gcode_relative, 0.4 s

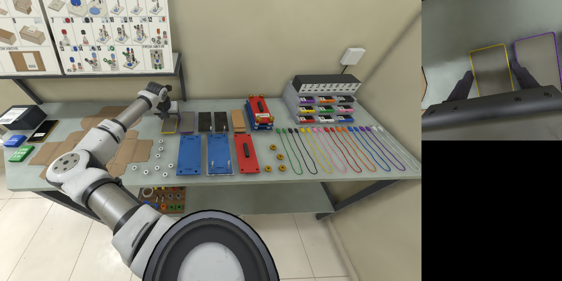R 863 210 28, 40 1 -91, 3 -100 1, 79. Base. Head 0 50. Camera 247 0 574, 64 0 -77, 0 -100 0

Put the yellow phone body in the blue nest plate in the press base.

G91 G1 X0.1 Y-0.2 Z-0.4 A0.3 B0.0 C0.0 S61.7
